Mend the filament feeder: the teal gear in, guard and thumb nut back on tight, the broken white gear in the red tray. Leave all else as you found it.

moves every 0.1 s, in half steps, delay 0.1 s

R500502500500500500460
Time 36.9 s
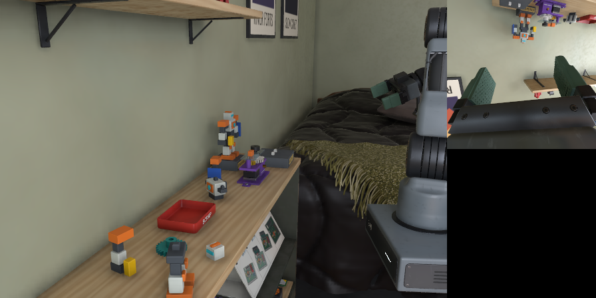C514 R622550587409540507502522403094e633499513

R497502497500500500460
R493502496501498499460
R477504492504494493460
R456506486505492488460
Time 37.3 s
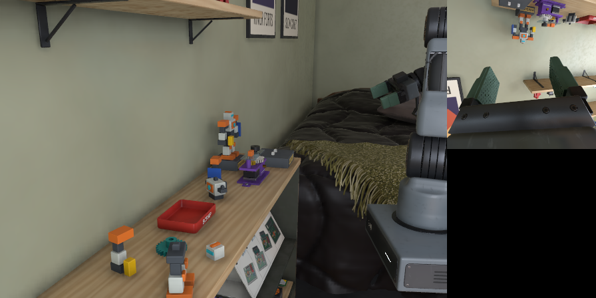C514 R621551587409541507503523403076e633499512

R431508480508486483466
R411510475510482477500
R400510473512480473500
R397510470512480473500
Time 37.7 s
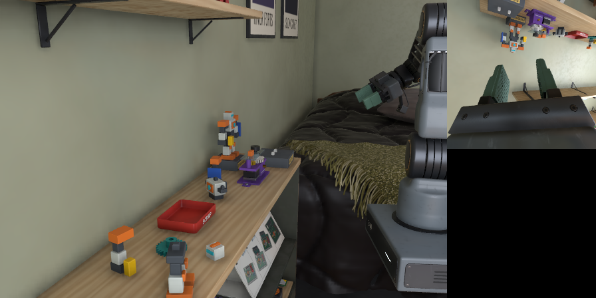C514 R605552582416554500518527405040e627497507

R397510470512478473500
R397510470513478471500
R396510472513478471500
R396510472513478471500
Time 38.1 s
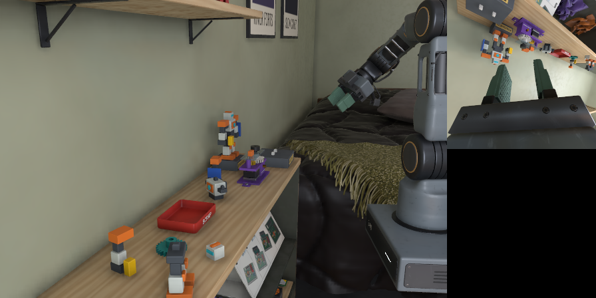C514 R582554576430571493539530413038e623496499

R397510473512478473500
R397508473512480473500
R397508473512480473500
R396510475513478471500
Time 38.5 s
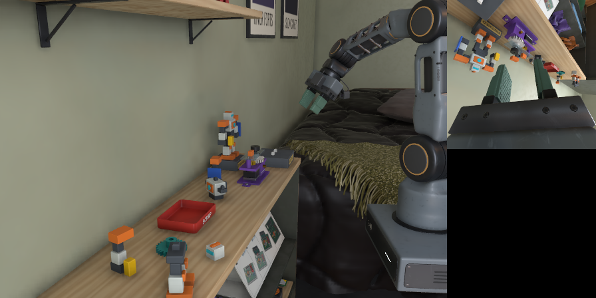C514 R560556571448585490558527423038e620496499

R396510475513478471500
R396508475512478473500
R396508475512478473500
R397510476512480473500
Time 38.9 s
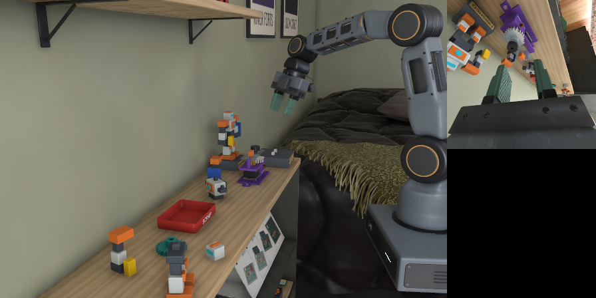C514 R538557565469595491575519437038e611497506

R407518477512480473500
R421530479512478473500
R446542485510480474500
R473554494508484480500
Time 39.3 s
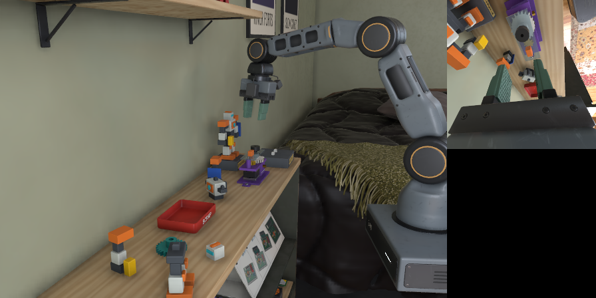C514 R519562561491600496587506451038e594504513

R493546499507490487500
R501528499504494493500
R503512494
hold
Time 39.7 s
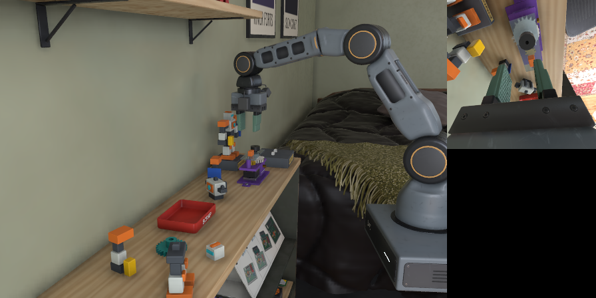C514 R516570561501600499590499457038e587508514

hold
hold
hold
hold
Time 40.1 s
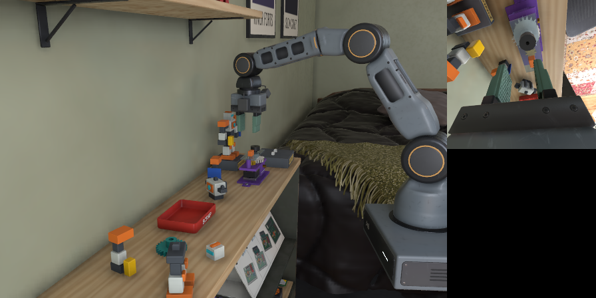C514 R516570561500600499590499457038e588507514

R508498491
R509498487
R509496487
hold
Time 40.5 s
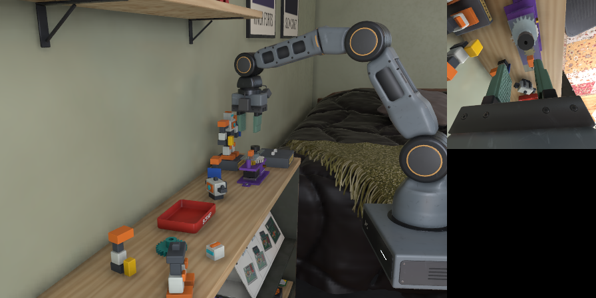C514 R517570560500600499590500457038e590506512

hold
hold
hold
R504502496501502501500
R506506497501508501500
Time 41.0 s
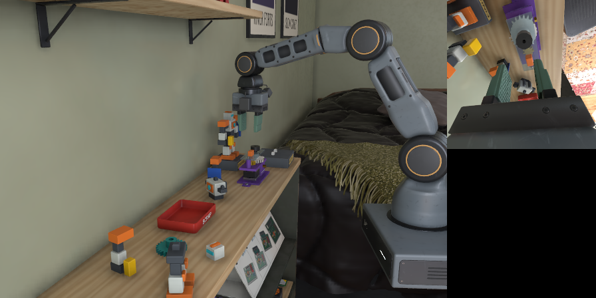C514 R517570560500600500590500457038e591505511

R510514501500518500500
R513522504500526500500
R513526507500532500500
R513526507500534500500
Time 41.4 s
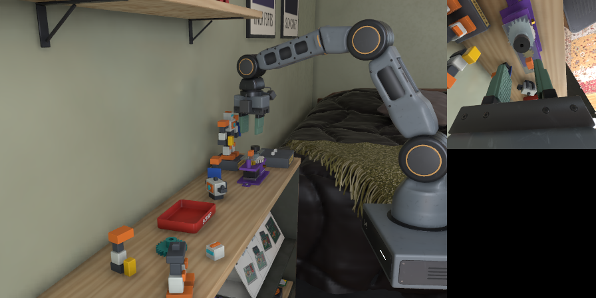C514 R518572561500600500585500447038e592505511

R513528507500536500500
R513530507500534500500
R512530505500530500500
R510530504500522500500
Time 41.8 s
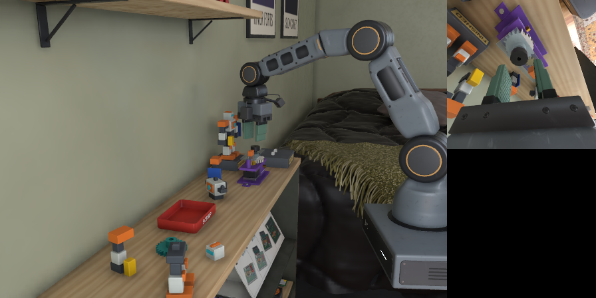C514 R521579563500600500566500425038e591505513

R506530503500512500500
R503530500
R501522499
R503514497500500500500
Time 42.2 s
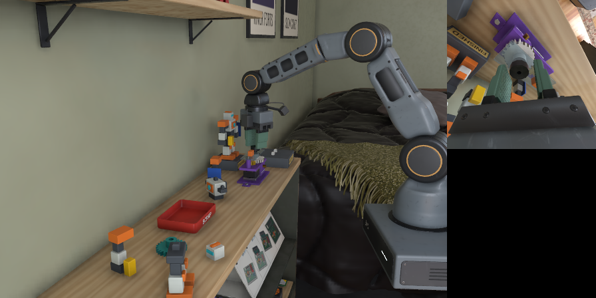C514 R522584563500600500560500420038e590506514

R503508497
hold
hold
R501500496500500500462
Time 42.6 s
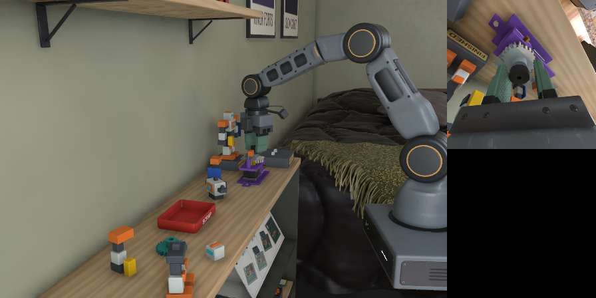C514 R522586563500600500560500420038e589507515

hold
R503500497
hold
hold
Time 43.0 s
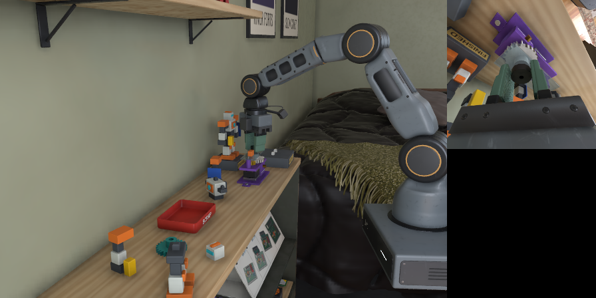C514 R521586564500600499560499420029e589507515

hold
R507500493501496501500
R507500493501470501500
R507500493503442500500
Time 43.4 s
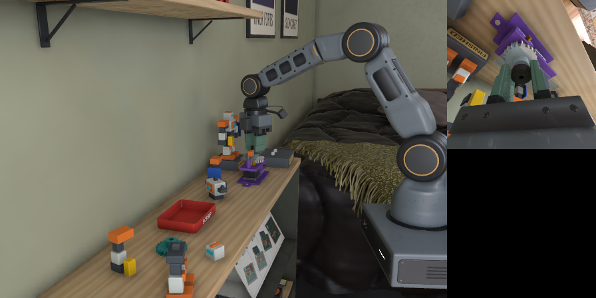C514 R521586564500600499563500422028e590506514

R507500493503418500500
R507500493501402501500
R507500493501396501500
R507500493501396501500
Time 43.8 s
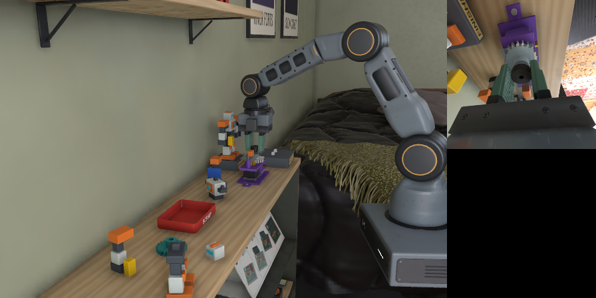C514 R521586564500600499598500483028e591505513

R507500493501396501500
R505500494501396501500
R505500494503396503500
R504500493503396503500
